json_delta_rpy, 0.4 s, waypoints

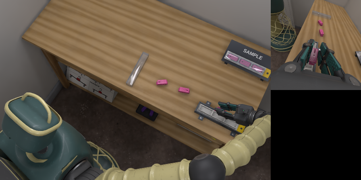R 726 -409 109, -14 81 -57, 99 17 0, 22. Camera 123 -471 1567, 26 27 -93, 67 -74 -3

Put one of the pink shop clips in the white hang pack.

{"arm": {"position": {"x": 16.8, "y": -62.5, "z": -15.9}, "rotation": {"roll": 0.1, "pitch": 0.0, "yaw": 2.8}, "grip": 0.00}}
